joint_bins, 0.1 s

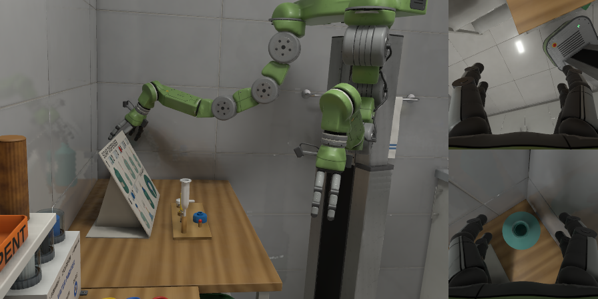R joints 41 21 31 53 150 83 -104, 562 -649 987, 36 -44 -82, -78 -63 0, 120, tips 18 -68 146, 18 68 147, -18 68 147, -18 -68 147. L joints 35 -42 63 98 116 156 127, 318 350 987, 8 0 -100, -67 -74 -6, 126, tips 18 74 147, 18 -74 147, -18 -74 147, -18 74 147. Torso joints 800. Base. Camera 991 1092 1308, -46 -87 -20, -89 46 5

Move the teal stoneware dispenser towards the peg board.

127 129 122 125 131 118 134 244 128 128 128 128 128 128 128 128 128 128 128 128 128 128 128 128 128 128 128 255 128 128 128 128 128 128 128 128 128 128 128 128 128 128 128 128
